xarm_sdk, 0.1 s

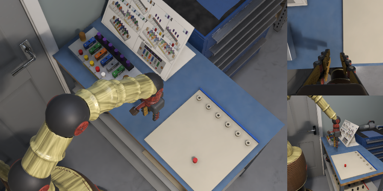R 535 83 101, 0 1 -100, 10 -100 -1, 30. Camera 185 -400 1658, 22 33 -92, 80 -60 -3
arm.set_servo_cartesian([535.4, 82.7, 101.1, -179.2, -0.1, 5.6])
arm.set_gripper_position(192)

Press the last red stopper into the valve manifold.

arm.set_servo_cartesian([542.7, 30.7, 93.3, -179.9, -0.2, 5.6])
